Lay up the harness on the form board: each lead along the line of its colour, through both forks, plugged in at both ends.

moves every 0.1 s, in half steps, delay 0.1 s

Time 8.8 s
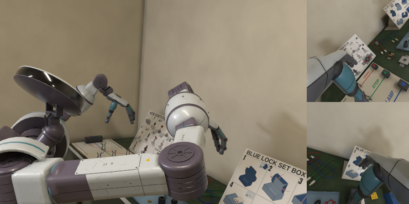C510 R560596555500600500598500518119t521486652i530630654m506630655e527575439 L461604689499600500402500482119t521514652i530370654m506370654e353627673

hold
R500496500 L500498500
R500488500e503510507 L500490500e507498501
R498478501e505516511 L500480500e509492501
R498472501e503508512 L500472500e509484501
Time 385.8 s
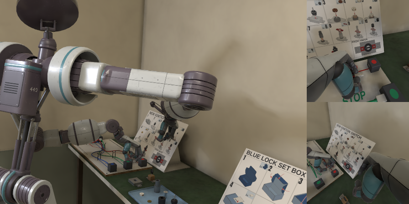C510 R522618643470595511554508584009t524537633i526579635m509554593e542532505 L483668690514590459417488445000t524457633i527427634m509446585e344633666

Lm500500496
Li500502500m500499497
hold
Li500503500m500499499
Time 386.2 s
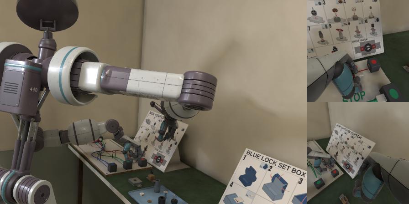C510 R522618643470595511554508584009t524537633i526579635m509554593e542532505 L483668690514590459417488445001t524457633i527427634m509445580e344633666

Lt501494497i501505499
L502494499500498500500t501489495i501509497
L506486498502498499500t502484492i503513494
L509482496503498497500t502487493i502510495m500499499
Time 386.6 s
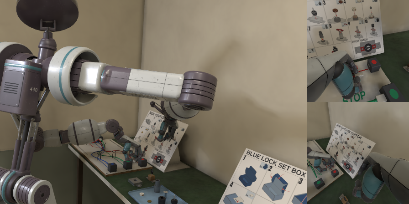C510 R522618643470595511554508584009t524537633i526579635m509554593e542532505 L483666689514590460418489445000t524457633i527428634m509445580e345633666

L514484496504498494500t502491495i501506497m500499498
L515488496503498492500i500505498
L516490497505498491500
L514494498505498491500
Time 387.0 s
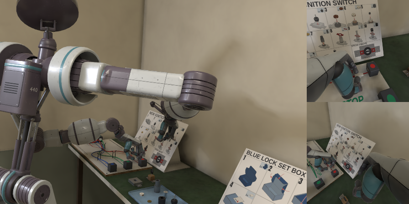C510 R522618643470595511554508584009t524537633i526579635m509554593e542532505 L486663689520591463418495443001t524457633i527428634m509444578e345634665

L513498499505498491500
L511500495504498494500
L510500489501498497500
L509500490501498497500
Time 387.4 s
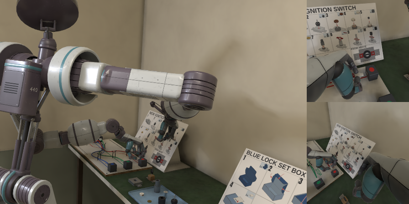C510 R522618643470595511554508584009t524537633i526579635m509554593e542532505 L489663688524591465418499442001t524457633i527428634m509444578e346635662

hold
hold
hold
hold
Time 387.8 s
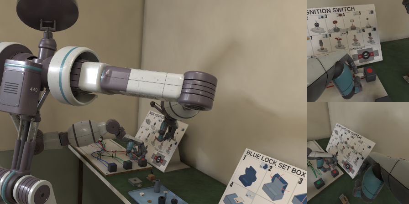C510 R522618643470595511554508584009t524537633i526579635m509554593e542532505 L490663687525591466419500442001t524457633i527428634m509444578e346636662

hold
hold
L500502500
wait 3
L499500498502500499500
hold
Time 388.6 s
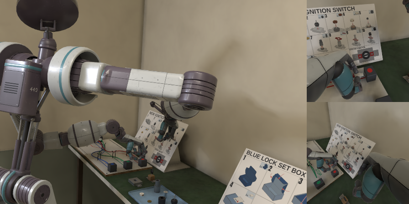C510 R522618643470595511554508584009t524537633i526579635m509554593e542532505 L490663687525591466419500442001t524457633i527428634m509444578e346636661

L499500498504500498500
L500500500504498498500t501491495i500505499m500500501
L500502500504498498500
L499500498504500498500
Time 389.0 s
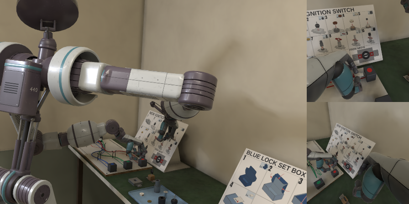C510 R522618643470595511554508584009t524537633i526579635m509554593e542532505 L490663687526591469419503441001t524457633i527427635m509444579e345636660

L499500498506500498500
hold
L501502497503500497500
L502500499503500497500
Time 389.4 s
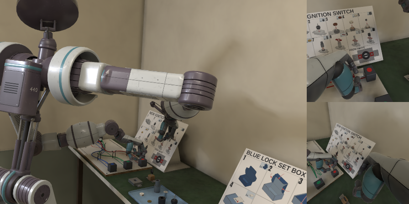C510 R522618643470595511554508584009t524537633i526579635m509554593e542532505 L490663687528592471419506441001t524457633i527427635m509444579e344637659

L499502498504498498500
L500500500504498498500
L501500497504500498500
L501500497506500498500
